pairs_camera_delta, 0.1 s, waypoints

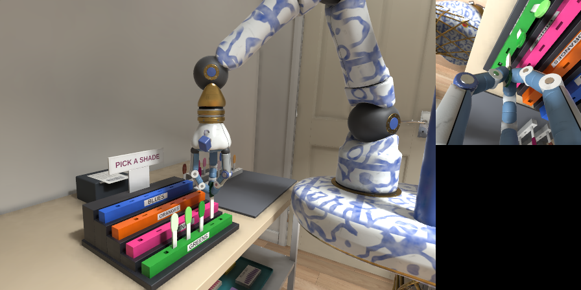R -14 98 593, 0 99 15, -80 -9 59, 0, tips 0 -7 146, 5 6 144, -6 6 144. Base. Camera 325, 3 -98 -18

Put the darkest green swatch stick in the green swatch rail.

position x=+0 y=+2 z=+1 rotation rx=-0.2 ry=-0.1 rz=+0.0 grip=+9 thumb thumb_x=+0 thumb_y=+18 thumb_z=-11 index index_x=-18 index_y=-13 index_z=-14 middle middle_x=+17 middle_y=-12 middle_z=-13 | base forward=+1 left=+0 turn_left=+0.0
